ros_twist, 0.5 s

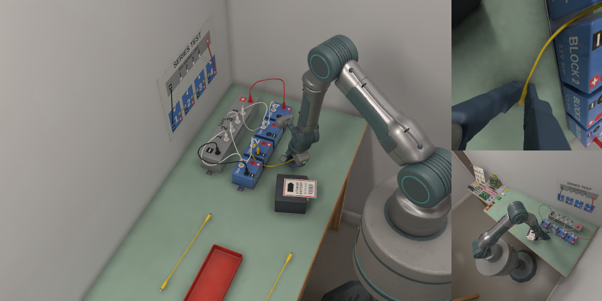R 536 -189 11, 32 -19 -93, 79 -48 37, 8. Camera -12 893 1447, 41 -52 -75, -83 -56 -7

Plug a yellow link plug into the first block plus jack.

twist: {linear: {x: 0.032, y: -0.017, z: 0.136}, angular: {x: 0.55, y: 0.24, z: -0.23}}
gripper: {position: 0.005}
